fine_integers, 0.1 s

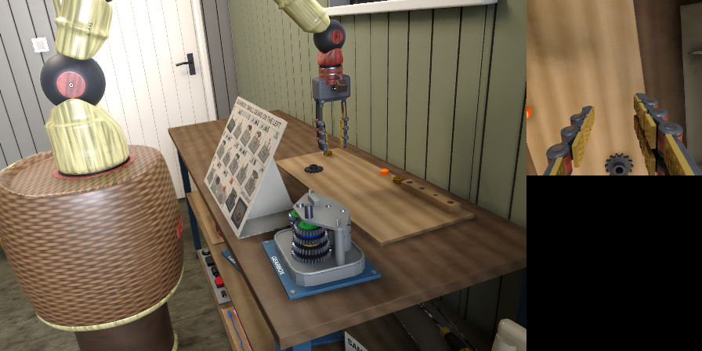R 621 180 152, 0 -1 -100, -98 -19 1, 45. Base. Camera 428 -911 494, -1 93 -36, 99 -3 -10
62138,17953,15198,24166,-19952,8,4545,0,0,0

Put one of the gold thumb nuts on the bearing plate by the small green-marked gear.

62690,23459,14194,24195,-20026,-59,4546,13,2,1
